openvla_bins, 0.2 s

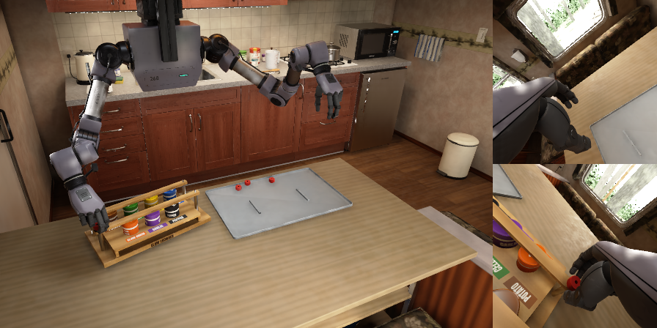R -467 194 1125, -2 88 47, 75 33 -57, 31, tips 15 24 124, 23 70 126, 5 70 125, -11 41 65, -27 38 59. L 290 -194 1321, 0 88 48, -43 -43 79, 66, tips 15 -6 125, 24 -88 125, 5 -87 126, -11 -40 66, -27 -38 59. Base. Camera 1673, 1 -88 -48

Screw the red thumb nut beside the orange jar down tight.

128 128 128 128 60 91 83 128 128 128 128 128 128 128 128 128 128 128 128 128 128 128 128 128 128 128 128 128 176 128 128 128 128 128 128 128 128 128 128 128 128 128 128 128 128 128 128
